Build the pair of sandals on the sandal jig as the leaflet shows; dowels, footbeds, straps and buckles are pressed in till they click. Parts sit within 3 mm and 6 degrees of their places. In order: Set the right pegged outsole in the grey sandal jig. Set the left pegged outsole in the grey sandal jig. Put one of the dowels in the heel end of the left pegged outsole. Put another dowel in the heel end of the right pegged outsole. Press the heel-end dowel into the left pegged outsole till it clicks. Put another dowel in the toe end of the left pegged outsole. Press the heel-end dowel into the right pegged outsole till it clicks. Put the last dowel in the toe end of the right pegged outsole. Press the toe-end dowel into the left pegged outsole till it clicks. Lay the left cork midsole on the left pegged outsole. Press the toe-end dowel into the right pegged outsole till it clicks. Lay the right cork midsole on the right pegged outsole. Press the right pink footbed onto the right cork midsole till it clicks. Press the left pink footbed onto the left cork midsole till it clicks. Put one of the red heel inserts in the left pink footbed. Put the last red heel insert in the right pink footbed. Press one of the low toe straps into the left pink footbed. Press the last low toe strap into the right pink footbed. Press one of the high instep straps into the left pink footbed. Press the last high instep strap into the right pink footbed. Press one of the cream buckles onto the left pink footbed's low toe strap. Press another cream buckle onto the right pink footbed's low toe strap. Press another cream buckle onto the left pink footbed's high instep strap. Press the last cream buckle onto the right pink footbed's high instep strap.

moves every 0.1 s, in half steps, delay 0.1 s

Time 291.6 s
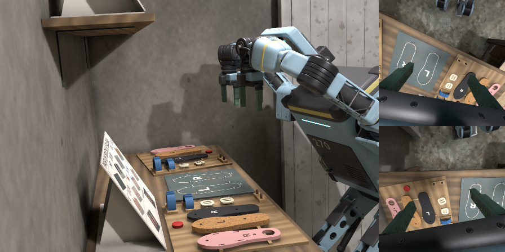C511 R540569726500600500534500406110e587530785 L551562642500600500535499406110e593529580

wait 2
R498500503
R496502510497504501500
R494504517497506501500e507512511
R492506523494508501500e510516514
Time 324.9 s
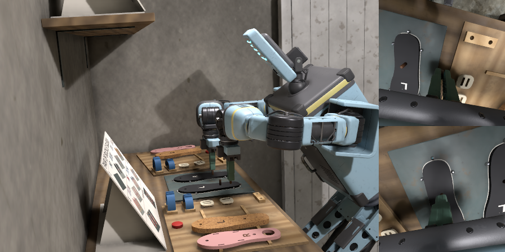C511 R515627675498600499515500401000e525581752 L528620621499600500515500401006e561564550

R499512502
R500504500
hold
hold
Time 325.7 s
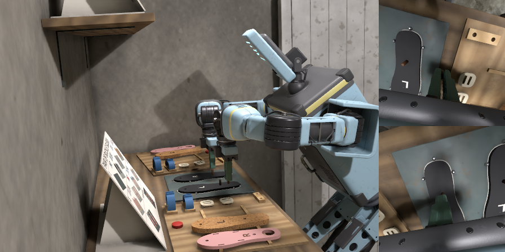C511 R516624677500600501515501401010e526579754 L524621622500600500515500401006e558565553

R526474583e531480579 L418504536
R530484595 L410506538
R530490599 L407506538
R532494599 L409508539
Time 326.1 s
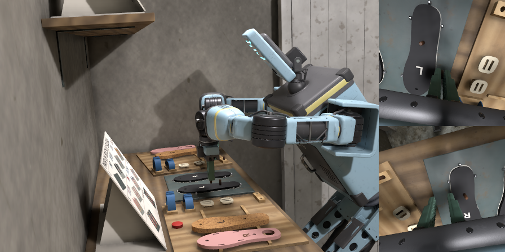C511 R521619692499600500515500401024e531577768 L509622629500600500515500401006e551566563

R532494599 L415508537
R531498597 L429510531e476502568
R528502586 L452512520e485502547
R522504570 L476512508
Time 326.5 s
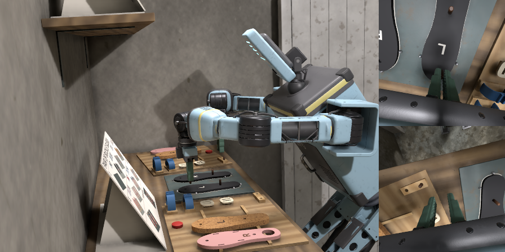C511 R528618716500600500515500401024e550577791 L490624637501600500515500401006e544568582

R514512542 L492510502
R505516518
R502514504501500498500
hold
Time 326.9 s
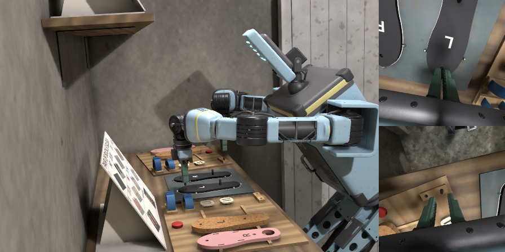C511 R531620724500600500515500401024e556578796 L488626638500600500515500401006e543568583

hold
hold
R498510499 L500506500
R498522499 L500512500
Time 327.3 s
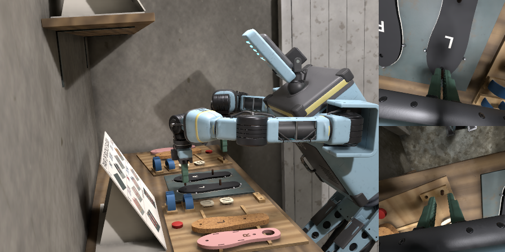C511 R531622724500600500515500401024e556578796 L488626638500600500515500401006e543569583

R498532499 L500516500
R500538500 L500514500
R500536500 L500512500
R500526500 L500510500
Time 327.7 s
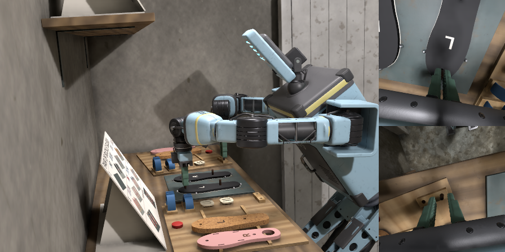C511 R531629724501600500515500401024e556581796 L488629638500600500515500401006e543570583

R500512500e502496501 L500512500
L500512500
R500500500
hold
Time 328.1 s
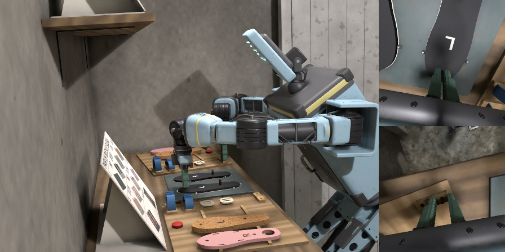C511 R531631724500600500515500401024e557581796 L488630638500600500515500401006e543571583

R500500500500500500476
R500500500
hold
hold
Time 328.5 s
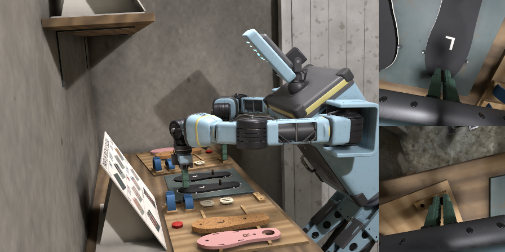C511 R531631724500600500515500401006e557581796 L488630638500600500515500401006e543571583

hold
hold
L500506500500502500512
hold
L500502500500500500500
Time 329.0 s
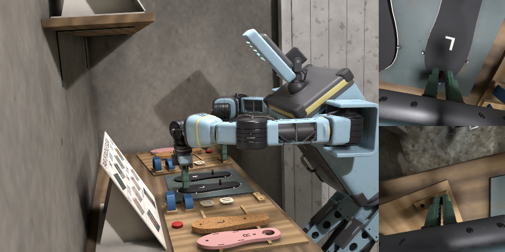C511 R531631724501600500515500401006e557581796 L488631638500600500514500401018e543571583

hold
R498494499 L500494500
R498484499 L498484499
R493470493 L498476499
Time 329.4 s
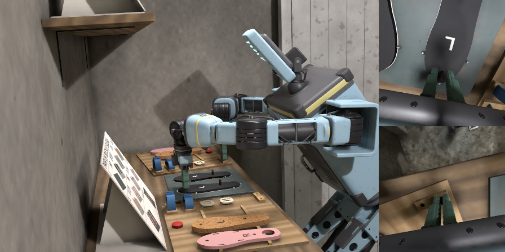C511 R531629724501600500515500401006e556580796 L488629638500600500514500401018e543571583

R486456484 L497474501
R473452469 L499482502
R455462451 L500492500
R442476435 L500498500500500500482
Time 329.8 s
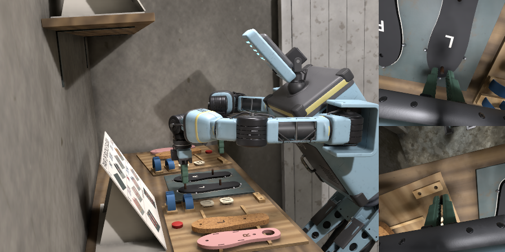C511 R525620717500600500515500401006e548578789 L488626638500600500514500401018e543569583

R434490425
R432498424e438498423
R438504430e449494427
R450504445 L500502500
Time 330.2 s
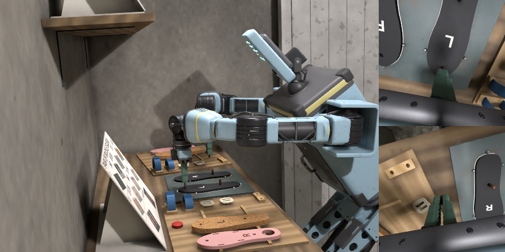C511 R511619702501600501515501401006e534577773 L488626638500600500514500401000e543569583

R467504463 L500504500
R481502481 L500508500
L500510500
L500508500
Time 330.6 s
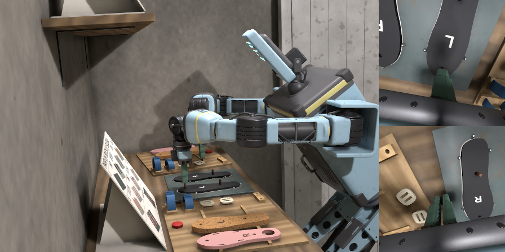C511 R506620696500600501515501401006e531577768 L488627638500600500514500401000e543570583

hold
hold
L501520498
L502532497
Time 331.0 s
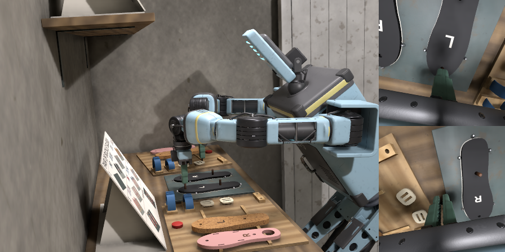C511 R506620696500600501515501401006e531577768 L488627638499600500514500401000e543570583

L502540497499500497500
L502546497
hold
hold
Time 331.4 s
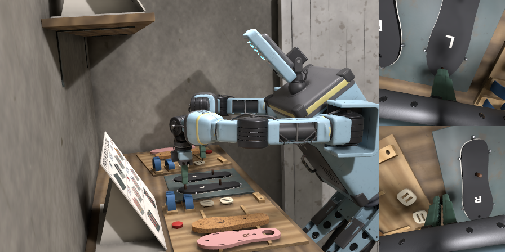C511 R507620697500600501515501401006e531577768 L488627638499600501515501401000e543570582

L502534497e499508502
L501522498
R497502498 L500512500
L500506500
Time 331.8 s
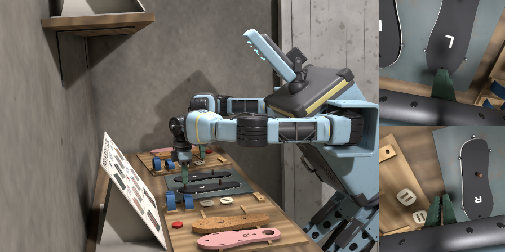C511 R506620696500600501515501401006e531577768 L488627638500600500515500401000e543570583

L500504500
hold
hold
R491502492 L501494498
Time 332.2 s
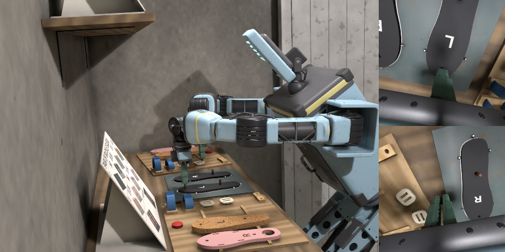C511 R506620696500600501515501401006e531577768 L488627638500600500514500401000e543570583

R480502480 L505482492500500500540
R465504459 L516472470500498500540
R449506442 L530470445500498500540
R439508428 L540478426500500500540e530484422
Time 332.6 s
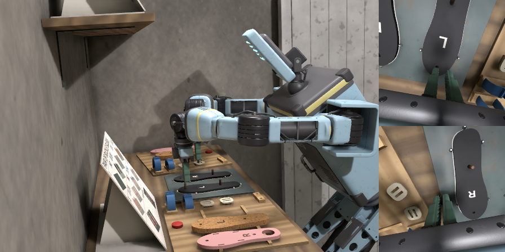C511 R499621688501600501515501401006e527578758 L491622632500600500515500401029e545567576

R433510422e475496413 L544488415500500500540e539486411
R435512426 L548494409501498498500e546494413
R442510438 L549496411e553496415
R462518459 L552500410499498497500
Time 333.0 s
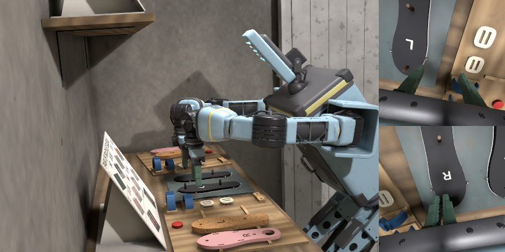C511 R487623675501600501515501401006e523577744 L500620615500600500516500401069e552565561

R481514478 L548494412
R494514494 L549500411498498499500
L548498409
L548498409500498500500e570504438
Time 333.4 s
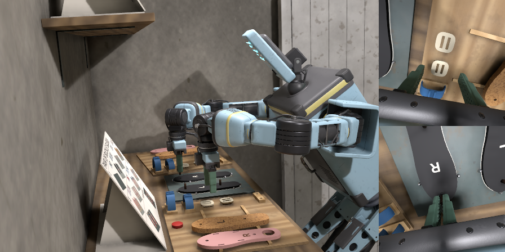C511 R483625670500600501515501401006e522578736 L512619593500600499517499401069e569567541

L549498411500496500500e576504444
R500500500 L549500411e576506451
L549500411e578508455
L548500409e578508462
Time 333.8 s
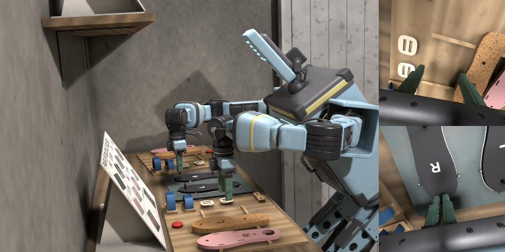C511 R483625670500600501515501401006e522578736 L522619573500600499519499402069e586568529

L547500411500498500500
L541504424
L533508440
L521514463
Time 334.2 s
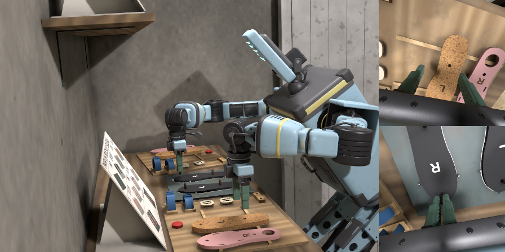C511 R483625670500600501515501401006e522578736 L531620556500600499520500402069e601571523

L508518484
hold
L500506500
hold
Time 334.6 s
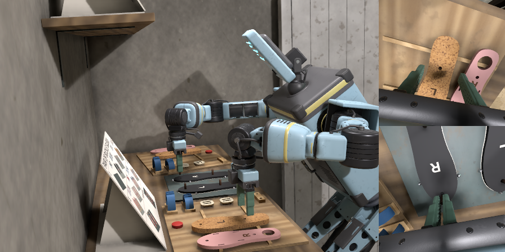C511 R483625670500600501515501401006e522578736 L532622554500600499520499402069e603572523

L500500500
L500500500
R500506500 L499510502
R500512500 L499522502
R500514500 L500534500498498499500
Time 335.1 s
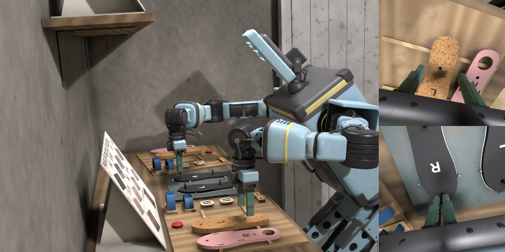C511 R483626670500600501515501401006e522579736 L532624554500600499520499402069e603572523

R500512500 L500538500
R500512500 L500534500
R500512500 L500526500
R500512500 L500514500
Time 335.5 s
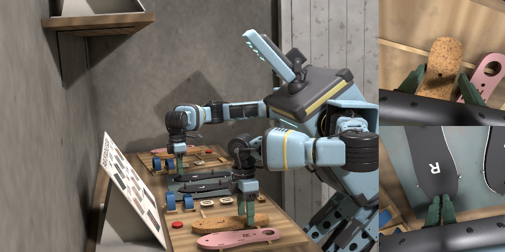C511 R483629670500600501515501401006e522580736 L532631554500600499521498402069e603574523

R500510500 L500504500
R500506500
L500500500502500501483
hold
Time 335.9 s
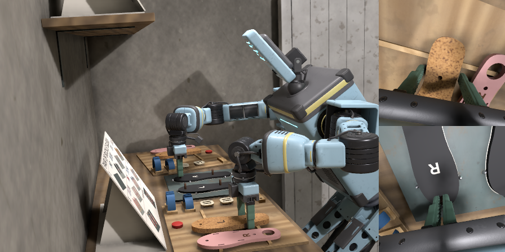C511 R483630670500600501515501401006e522581736 L532632554500600499521499402069e603574523

hold
hold
hold
hold
R500504500500500500512
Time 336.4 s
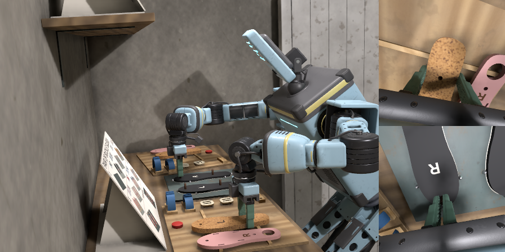C511 R483630670500600501515501401006e522581736 L532632554500600499521499402058e603574523

hold
hold
hold
R500494500 L501494503
R500484500 L498482506
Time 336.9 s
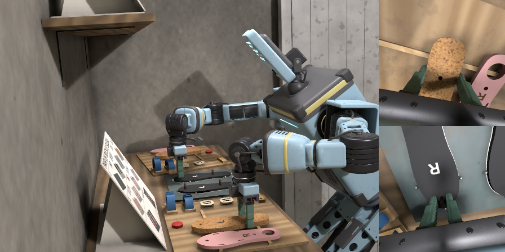C511 R483631670500600501515501401018e522581736 L532632554500600499521499402058e603574523

R500476500 L497468517e489482502
R498476499 L495458535
R500482500 L494456558
R500492500 L489464581
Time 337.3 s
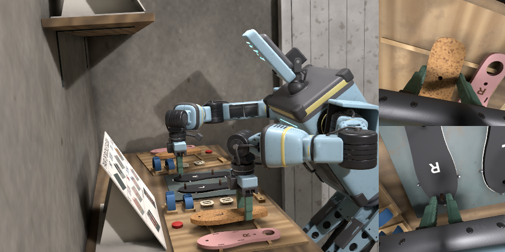C511 R482626670500600501515501401018e522579736 L531625560500600499521499402058e599571524

R500498500500500500482 L487476599
L485486606
L486492605e428486535
L487496596e435482539
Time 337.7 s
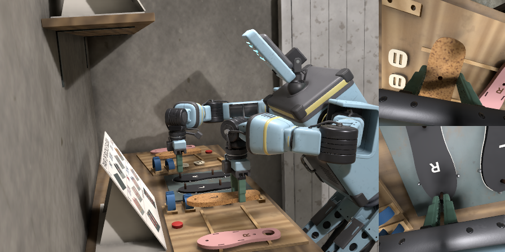C511 R483625670500600501515501401001e522578736 L529620578500600499521499402058e588569528

R500504500 L491500577
R500508500 L493500552
R500506500 L496498528
R500508500
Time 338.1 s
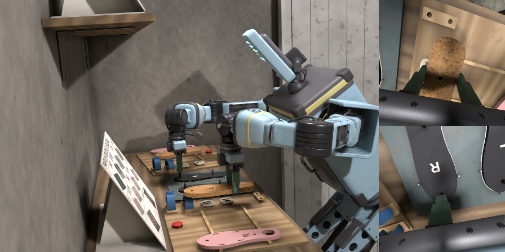C511 R482626670500600501515501401000e522579736 L527620595500600499521499402058e577566535

R500508500
hold
hold
R501518503
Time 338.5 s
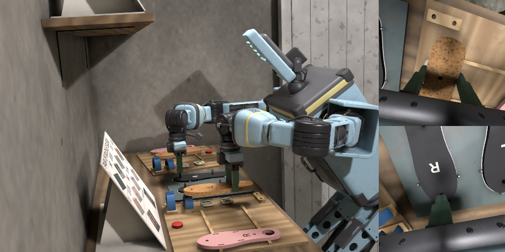C511 R482627670499600501515501401000e522579736 L527620596500600500521500402058e576566536

R501530503
R502540504
R502548504
hold
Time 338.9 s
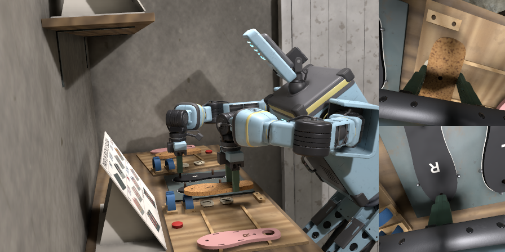C511 R483627670498600500515500401000e522580737 L527620596499600500521500402058e576566536

hold
R500534504
R499522502
R499512502e499496497
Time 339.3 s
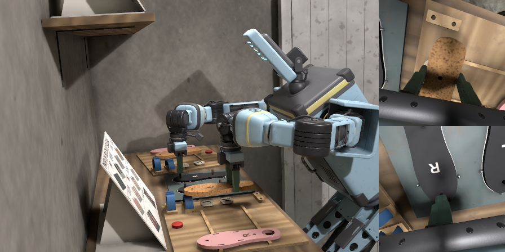C511 R483627670498600500515500401000e522580736 L527620596500600500521500402058e576566536

R500504500
R500502500
hold
hold
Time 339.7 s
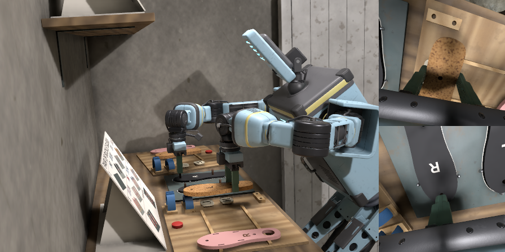C511 R482627670500600501515501401000e522579736 L527620596500600500521500402058e576566536

R501492503 L497500512
R501480510500500500540 L496500528
R503470537500500500540 L493502552
R505470567500498500540 L491502575
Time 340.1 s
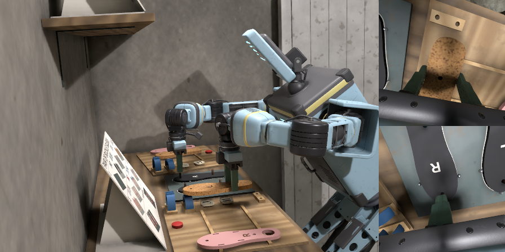C511 R483624672500600501515501401010e522577739 L526620600500600500521500402058e571566539

R506478589500498500540 L486504593e435492558
R507488601500498500537 L484504604e432490571
R507494606500498500500 L486504605e436492575
R508498607500496500500 L487504603e443494580
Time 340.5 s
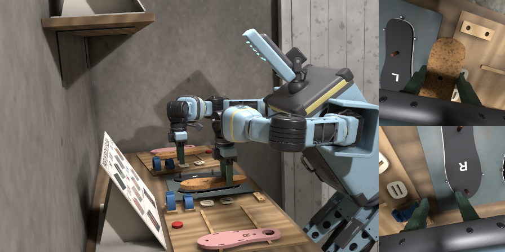C511 R484620692499600501516501401068e527577758 L524621621500600499521500402058e558564554

R508498604 L488506594e449494577
R508498604501496498500 L489508581
R508500604501496498500e542498572 L492512554
R508498604500496500500e548494570 L496514526
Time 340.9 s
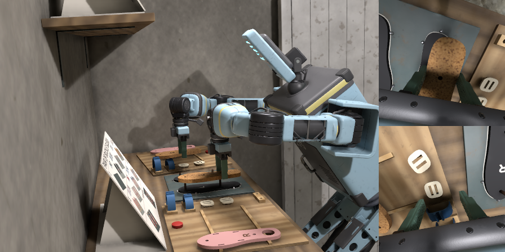C511 R486620714500600501519501402069e536577775 L522622640500600500520500402058e549564568

R508498604500496500500 L499510509
R508498604
R507500606501496498500
R507498606
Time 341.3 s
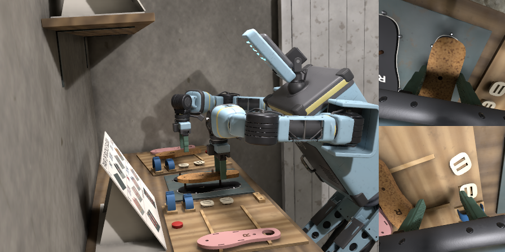C511 R488619737500600500522500402069e547577788 L521624642500600500521500402058e548565569

R507500606500498500500
R506502603500498500500
R506504591e544496532
R505508574500498500500e534496524
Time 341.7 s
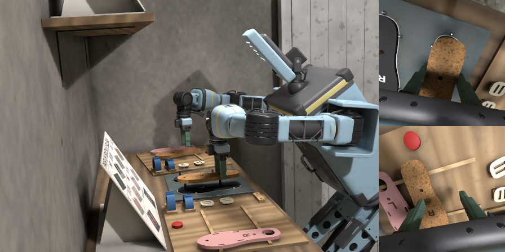C511 R489619760500600500524500403069e557577797 L521624642500600500521500402058e548565569

R503514547e519496515
R502520520e510504506
hold
R500504500
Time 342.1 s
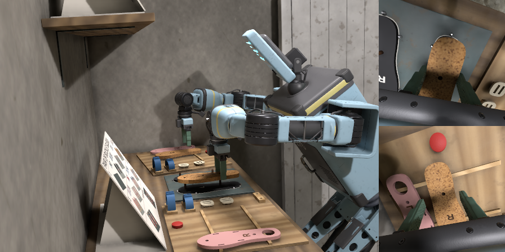C511 R490622768500600500525500403069e560577799 L521624642500600500521500402058e549564569

L501502498
hold
hold
hold
R499510497 L500504500
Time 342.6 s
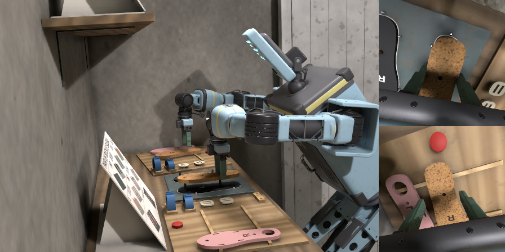C511 R490623768500600500525500403069e560577799 L521624642500600500521500402058e549564569

R499522497 L499510502
R498534499503500499500 L499512502
R500540500 L500510500
R501534498500500500500 L500510500
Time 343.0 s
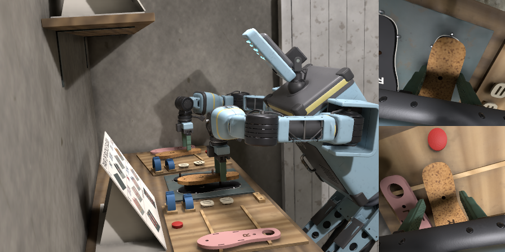C511 R490629768500600501525501403069e560579799 L521626642500600500521500402058e548566569

R500526500 L500510500
R500514500 L500516500
R500504500500500500484 L500524500
R500500500 L500522500
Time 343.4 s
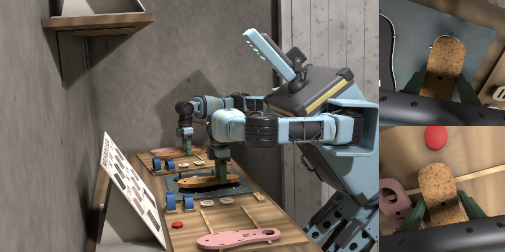C511 R490633768500600501525501403068e560580799 L521629642500600500521500402058e548568569

L500518500
hold
L500502500
R500500500500500500494
